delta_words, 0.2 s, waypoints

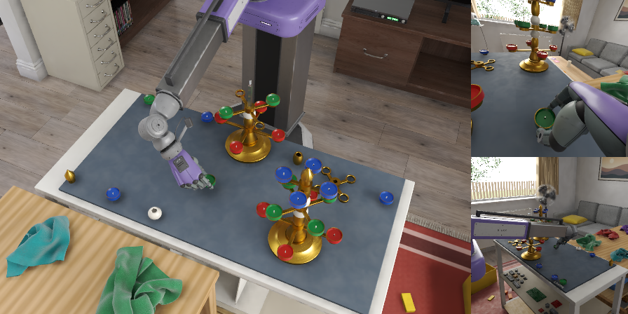R -80 1109 864, 46 87 19, 39 0 -92, 17, tips 15 19 122, 16 70 123, 7 32 73, -8 28 67, -17 30 58. Base. Camera 1163, 0 76 65, 100 0 0

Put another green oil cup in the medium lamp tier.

R right 19 up 53 away 12 cw 1 close 15t501515497i502486498m500500497r500500498l500501500 B500500500
